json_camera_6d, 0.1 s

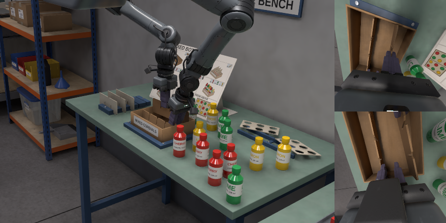R 30 45 1616, -24 77 59, 79 -20 58, 24. L -9 -30 1708, -1 92 38, 72 -26 65, 2. Base. Camera 704, 3 -93 -37
{"right": {"position": [0.030, 0.045, 1.616], "rotation": [-0.564, -0.606, 0.561, 0.791, -0.202, 0.577], "gripper": 0.024}, "left": {"position": [-0.009, -0.030, 1.708], "rotation": [-0.697, -0.283, 0.659, 0.717, -0.259, 0.648], "gripper": 0.002}, "base": [0.000, 0.000, 0.000]}

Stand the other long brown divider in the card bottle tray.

{"right": {"position": [0.030, 0.045, 1.616], "rotation": [-0.564, -0.606, 0.561, 0.791, -0.202, 0.577], "gripper": 0.024}, "left": {"position": [-0.011, -0.015, 1.713], "rotation": [-0.632, -0.302, 0.714, 0.775, -0.251, 0.580], "gripper": 0.000}, "base": [0.000, 0.000, 0.000]}
